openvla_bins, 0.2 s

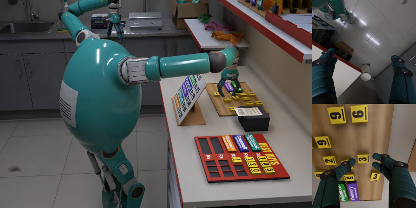R 386 -56 1765, 1 89 46, -100 4 -5, 40, tips 0 -29 146, 12 28 146, -12 28 147. L -245 -396 1975, 0 89 45, -62 -36 70, 126, tips 0 75 145, 12 -74 147, -12 -74 147. Base. Camera 822, -1 -89 -46

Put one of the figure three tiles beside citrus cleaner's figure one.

129 129 136 129 128 128 82 128 128 128 128 128 128 128 128 128 128 128 128 128 128 128 255 128 128 128 128 128 128 128 128 128 128 128 128
